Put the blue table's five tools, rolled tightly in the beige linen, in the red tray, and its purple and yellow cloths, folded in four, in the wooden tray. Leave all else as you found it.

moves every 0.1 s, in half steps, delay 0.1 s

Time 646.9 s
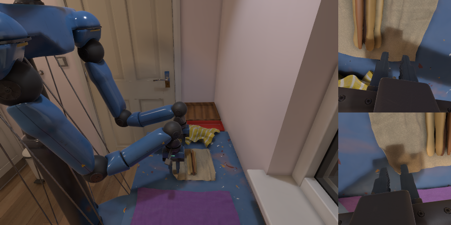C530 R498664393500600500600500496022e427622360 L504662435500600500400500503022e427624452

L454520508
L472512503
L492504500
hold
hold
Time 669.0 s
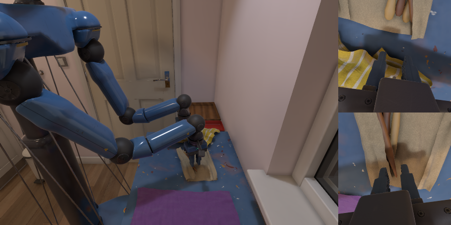C530 R523662402500600500594500533023e450610370 L513658448500600501400500490030e437622454

R497500480500506502500 L487510485500496500497
R496502460500514502500 L477520471500492500500
R496504456500516502500 L477520469500492500500
R496506462498516504500 L481518473500492500500
R497508470498518504500 L485520479500494500496
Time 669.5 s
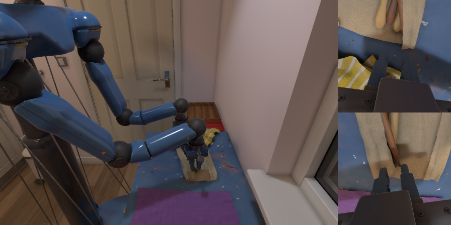C530 R522663393498600500597502522023e449612366 L508663441500600501401500484027e432623453

R497508478500516502500 L491520486498494500500
R497508486500510502500 L496518492
R498510492 L496516496
R500512494 L498514498500500500500
R500514494 L498514498
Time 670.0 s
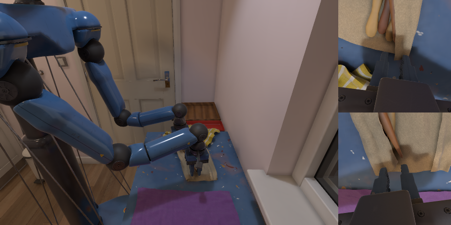C530 R522666389496600500599504514023e448613364 L507668439500600500402500481023e430624453

R500516496500502500500
R498516498
hold
R500502500
hold
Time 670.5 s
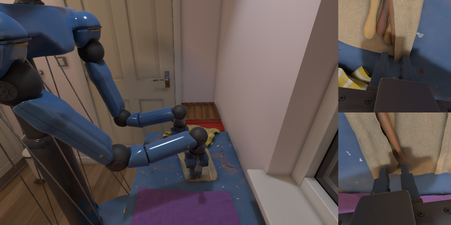C530 R522669389496600500599504514023e448613364 L507669439500600500402500481023e429624453

hold
R500504500 L500506500
R500510500 L500512498500500502500
R498512500 L500514498
R498512500 L500512498
R500508500 L498510500500500502500
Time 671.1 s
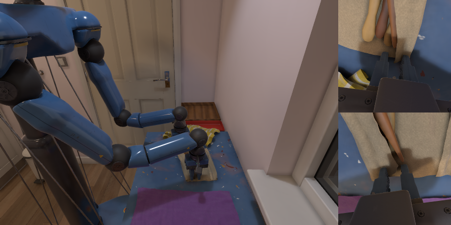C530 R522672389496600500599504514023e448613364 L507672439499600500402499481023e430624452

R500504500500500498497 L498506500500500502496
R498502500500500498506 L498502498
L496502498500500500496
R496498500 L496500498
R494498500 L494500498500500500496
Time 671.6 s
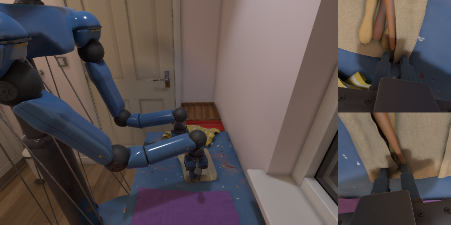C530 R521673389497600500599503514023e447613364 L506672438498600500402498481019e429624452

R492500500 L494500500
R492500498500500502505 L494498500500500500496
R494500498500500500505 L494498498
R496500500500500500505 L494500498500500500497
R496500500500500500505
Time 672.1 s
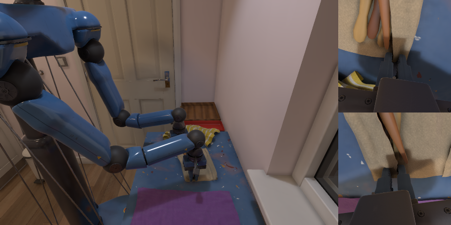C530 R520673389497600500599503514011e446614363 L505672438498600500402498481007e428624453

R498498500500500500505 L498500500500500500497
R498500500500500500505 L498500500
R498500500500500500507 L498500500500500500505
R500500500500500500505 L500500500500500500504
hold
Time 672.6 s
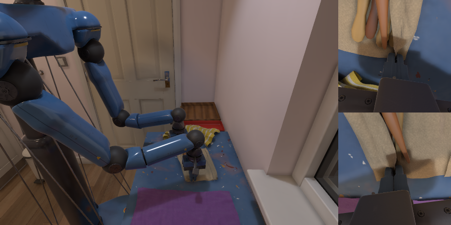C530 R519673389497600500599503514004e445615363 L504672438498600500402498481002e428624453

hold
R500500500500500500505 L500500500500500500497
hold
R500500500500500500505
R500498500500500498500 L500496500500500500505
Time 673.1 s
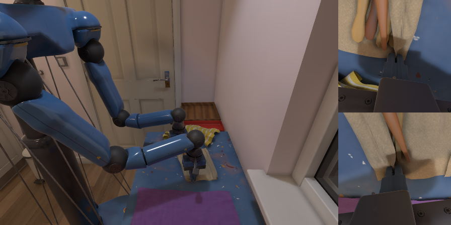C530 R519673389497600500599503514002e445614363 L504672438498600500402498481002e428624453

R498494500 L500494500
R496490500500500498500 L500490500500500498500
R496488500500500496500 L500486500
R494484500 L500484500500500498500
R494482500500500498500 L500484500
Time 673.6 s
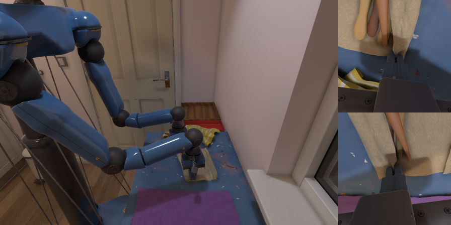C530 R518670389499600500599501514002e443616363 L505669438499600500402499481002e428624453

R496488500 L500490500
hold
hold
hold
R496494498 L500492500
R490488498500502500500 L502484502500502500500
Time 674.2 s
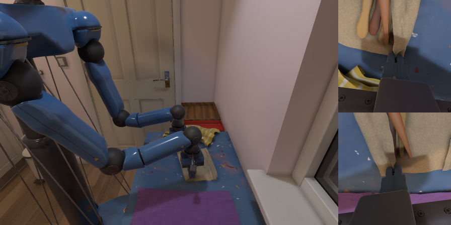C530 R518668389500600500599500514002e442616363 L505668438499600500402499481002e428624453

R488486499 L504482502500504500500
R490488500500502500500 L504484502
R492488500 L504486502500502500500
R494490500500502500500 L506486502500504500500
R496490500 L506486502
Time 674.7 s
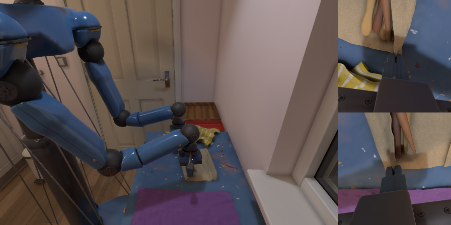C530 R515665389500600500599500512002e440617362 L506664439499600500401499484002e430624452

R496492498500502500500 L504488502500502500500
R496492498 L504490500500504500500
R496492500500502500500 L506490500
R496494500500504500500 L508490502500502500500
R498494498 L508490502500502500500
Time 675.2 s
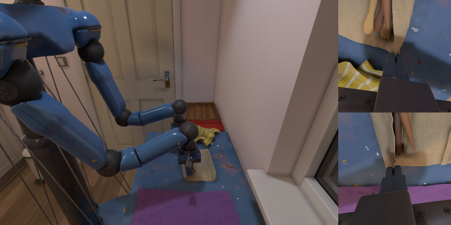C530 R514663388500600500600500510002e440617362 L507661439499600500401499487002e432623452

R500494500500502500500 L508492502500504500500
R500496500 L508492502
L508494500500502500500
L508494500500502498500
hold
